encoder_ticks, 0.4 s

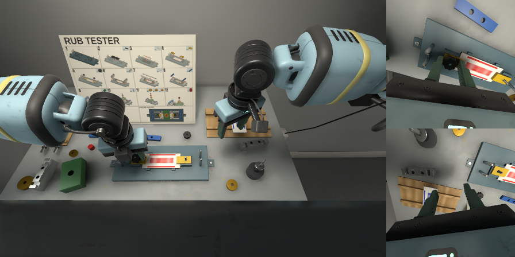R joints 116 33 -96 114 90 -85 -126, 431 -110 123, 0 0 -100, -45 89 0, 57. L joints 114 45 -108 127 -101 76 -87, 374 178 51, 0 0 -100, 16 -99 0, 34. Torso joints 435. Base. Head 0 56. Camera 169 0 514, 56 0 -83, 0 -100 0
3362,2421,960,3341,3066,1079,612,57,3342,2562,816,3493,899,2910,1054,34,435,0,0,2048,2049,2684

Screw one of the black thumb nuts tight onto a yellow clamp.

3362,2421,960,3341,3067,1079,612,57,3305,2570,856,3491,890,2936,1637,34,435,0,0,2048,2048,2684
